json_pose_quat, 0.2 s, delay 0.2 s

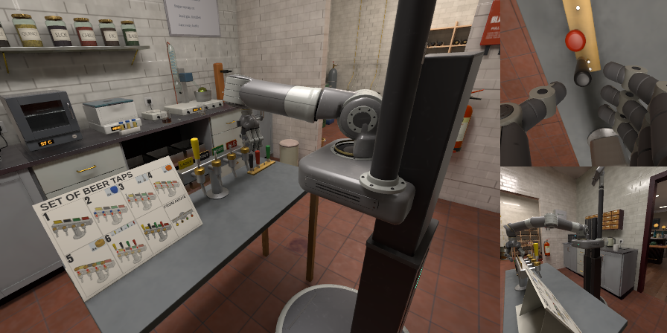R 691 -172 955, -4 0 -100, -98 18 4, 42, tips 0 -34 176, 30 32 178, 0 32 178, -30 31 178. Base. Camera -190 668 1392, 66 -62 -42, -70 -71 -6
{"arm": {"position": [0.691, -0.172, 0.955], "rotation": [0.013, 0.642, -0.767, -0.014], "gripper": 0.042, "thumb": [0.000, -0.034, 0.176], "index": [0.030, 0.032, 0.178], "middle": [0.000, 0.032, 0.178], "ring": [-0.030, 0.031, 0.178]}, "base": [0.000, 0.000, 0.000]}

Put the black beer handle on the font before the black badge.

{"arm": {"position": [0.690, -0.173, 0.917], "thumb": [0.000, -0.035, 0.176], "middle": [0.000, 0.031, 0.178]}}
